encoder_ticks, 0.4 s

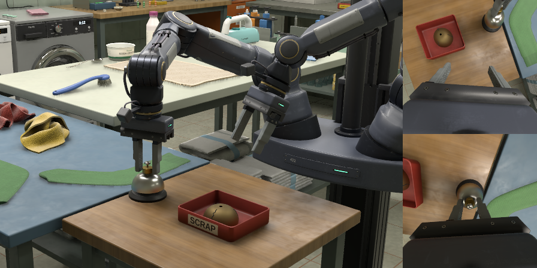R joints 23 58 49 63 -61 83 -166, 610 -235 69, 0 0 -100, 19 -98 0, 33. L joints -16 36 26 103 123 -40 44, 476 -55 131, 40 -24 -88, -52 -85 0, 90. Torso joints 450. Camera 1676 624 581, -79 -53 -30, -56 83 2
2304,2713,2611,2761,1357,2995,159,33,1863,2462,2344,3225,3451,1598,2549,90,450

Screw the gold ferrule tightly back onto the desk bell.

2303,2714,2610,2758,1357,2997,158,12,1863,2462,2344,3225,3451,1598,2549,90,450
